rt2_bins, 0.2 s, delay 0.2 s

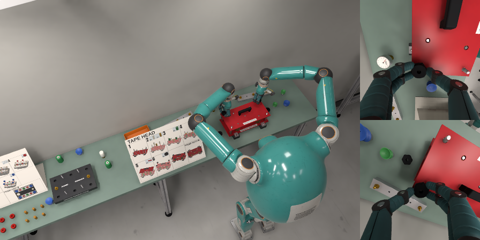R 496 -154 977, 0 1 -100, -48 88 1, 22, tips 0 -20 145, 12 20 146, -12 20 146. L 492 92 976, 1 1 -100, -100 -1 -1, 22, tips 0 20 145, 12 -19 146, -12 -20 146. Base. Camera -488 721 2639, 52 -18 -83, -38 -93 -4

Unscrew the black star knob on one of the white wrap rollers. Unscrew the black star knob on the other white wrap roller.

0 128 129 128 128 127 216 240 128 128 128 128 128 128 128 128 128 129 127 128 127 128 216 240 128 128 128 128 128 128 128 128 128 128 128 128
